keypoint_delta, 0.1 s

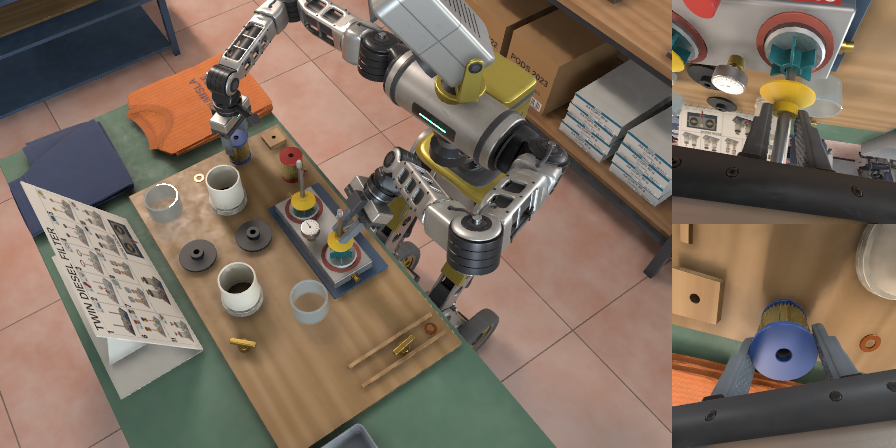R -282 1192 1079, 0 100 0, -44 0 -90, 57. L -12 1120 748, -59 77 -25, 40 0 -92, 24. Base. Camera 1262, -2 82 57, 100 2 0

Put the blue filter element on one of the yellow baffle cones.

R500497500497500494503500506 L500525501498500504502500495 B500500500
